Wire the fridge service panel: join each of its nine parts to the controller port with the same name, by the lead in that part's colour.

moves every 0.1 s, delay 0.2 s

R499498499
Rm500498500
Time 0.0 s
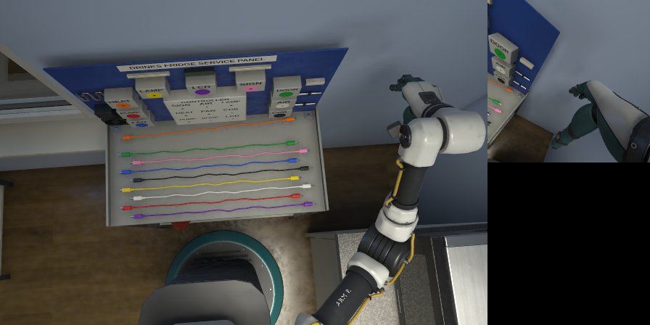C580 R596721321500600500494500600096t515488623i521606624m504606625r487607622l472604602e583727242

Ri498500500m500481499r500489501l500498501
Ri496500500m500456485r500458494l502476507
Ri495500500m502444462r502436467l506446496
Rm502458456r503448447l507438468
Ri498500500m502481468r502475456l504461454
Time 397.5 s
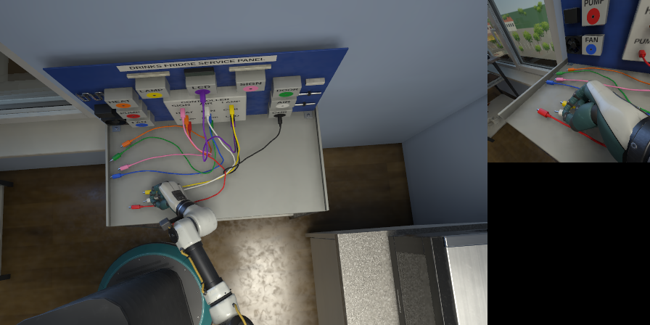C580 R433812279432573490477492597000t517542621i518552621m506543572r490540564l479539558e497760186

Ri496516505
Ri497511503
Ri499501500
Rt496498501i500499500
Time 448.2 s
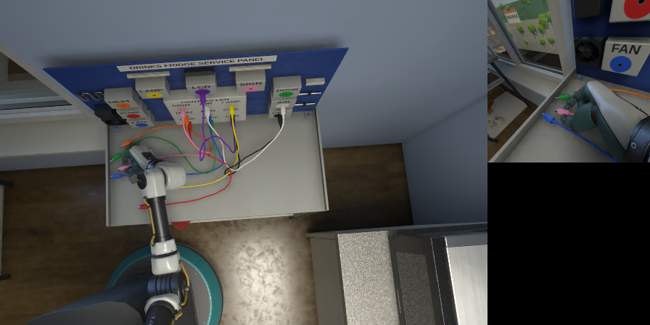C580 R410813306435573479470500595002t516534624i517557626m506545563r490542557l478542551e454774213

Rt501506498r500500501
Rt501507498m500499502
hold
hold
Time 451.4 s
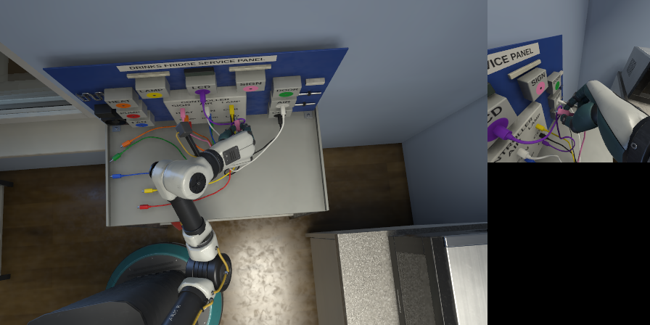C580 R504735317505579562598485511002t515533624i516556626m506544564r490543556l479542551e482758229

R505496517504505504500
R500498511t501511497i502489496
R498498506t500507498i501492497
Rm500500501
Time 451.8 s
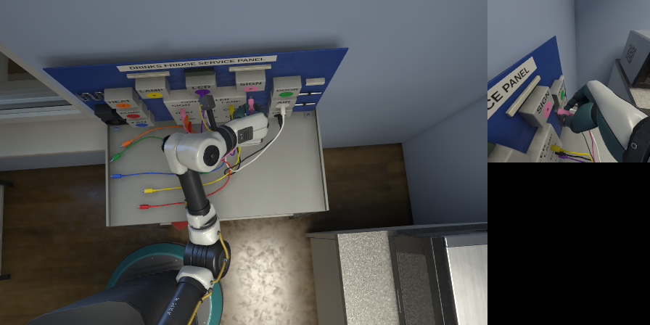C580 R510732327504574567600496498002t515534624i516556626m506545563r490543556l479542551e481752236

R498498500r500499501l500500501
R499498500m500499502
hold
hold
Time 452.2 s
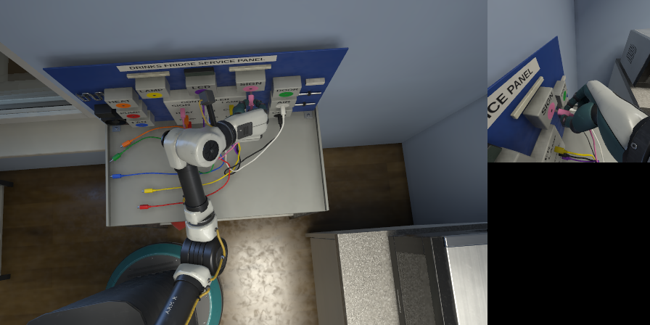C580 R510732330505574567600496497003t515533624i516556626m506545563r490543556l478542551e479751238

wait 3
R498498498
hold
hold
R499497498
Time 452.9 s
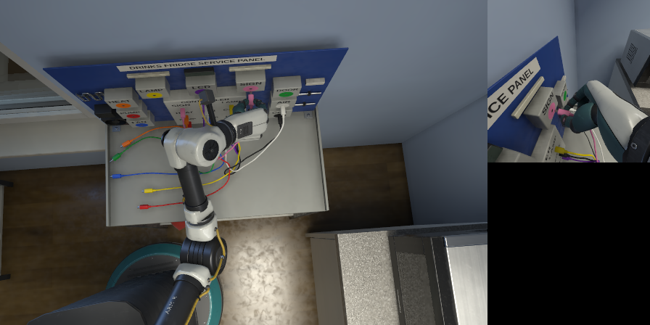C580 R510732330504574567600496497002t515533624i516556626m506544565r490542557l478542552e479751238

hold
hold
hold
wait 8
R500499502497499500500
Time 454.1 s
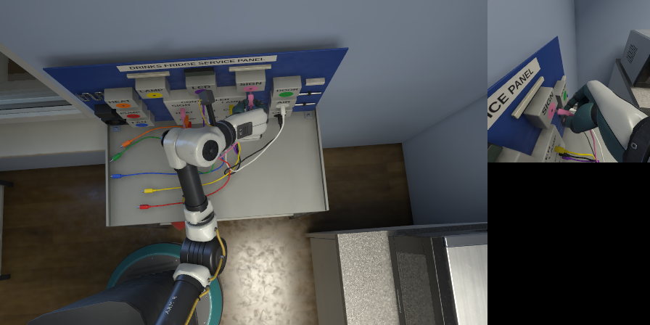C580 R510732330504574567600496497002t515533624i516556626m506544565r490542557l478542552e479751238

R500499504495498500500
R500499505496498500500
R499498504
R499498504
R499497503
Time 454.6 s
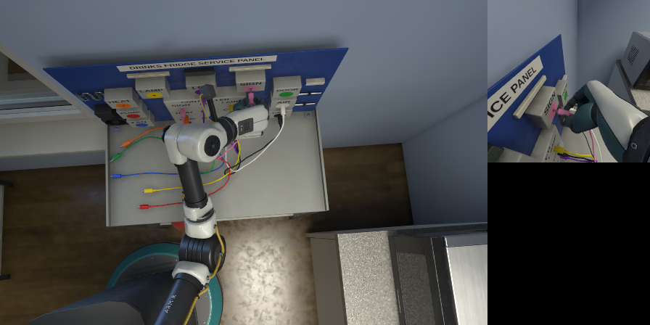C580 R511732331503576564600496499002t515533624i516556626m506544565r490542557l478542552e479749240

hold
R498498501t502508498
Rt503510498i502490497m500500499
Rt503511497i502489496r499501499l500500499
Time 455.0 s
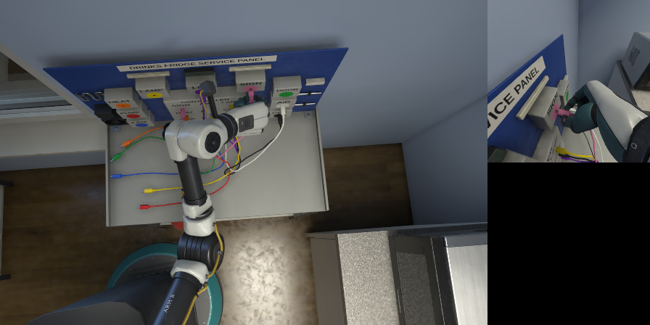C580 R511732333503577564600496500002t514533624i516556626m506544565r490542557l478542552e478749241

Rt503513496i502487495m500501499
Rt503514496i502485495m500501499
Rt504515495i503484494r500500499
Rt504523492i504477490
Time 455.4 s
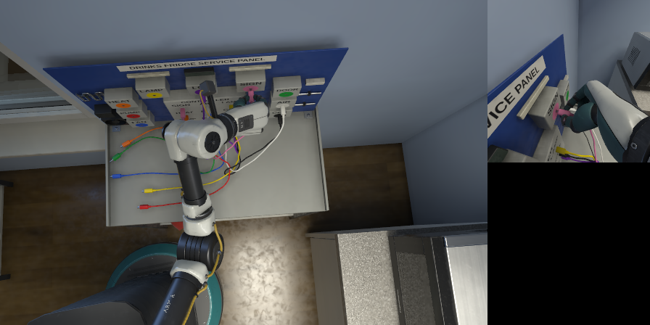C580 R511732333503577564600496500002t514533624i516556626m506544564r490543557l478542552e478749241

R499498501t506529488i506472486
R499498502i505471485
R498498502t505529487i505470484
R498498502t506529487
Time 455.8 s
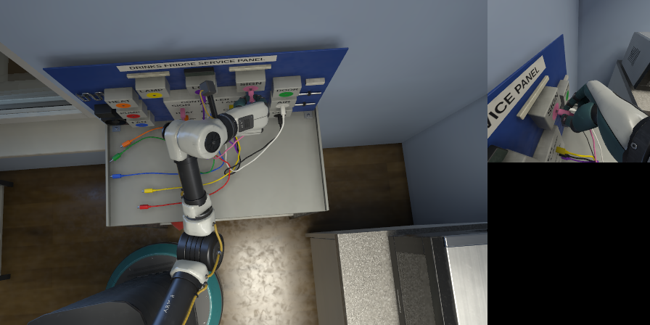C580 R511732333503577564600496499001t514535624i517555626m506545563r490543556l478542551e478749241

R498499503
hold
hold
R497499503500503499500t508531486i507468483
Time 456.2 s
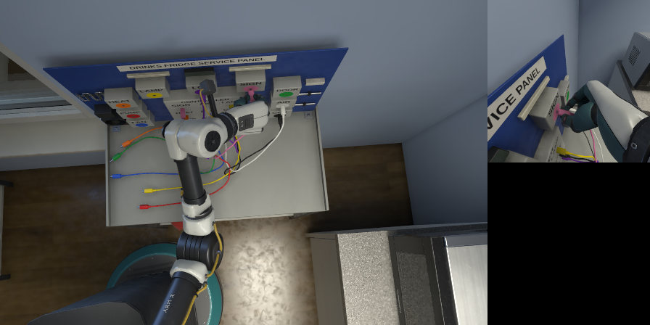C580 R511732333503577564600496499000t513535624i516555626m506545563r490543556l478542551e477748242

R496498504500505499500t508533484i507466481
R495498505501506500500
R495498506501506500500
R495499507501506500500
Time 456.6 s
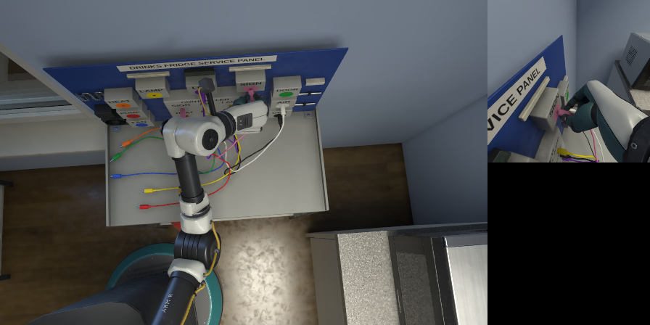C580 R510732334506577564600495496000t513535624i516555626m506545563r490543556l478542551e475748243

R495500507500505499500
R496501506
R497503505501501500500
R498504505
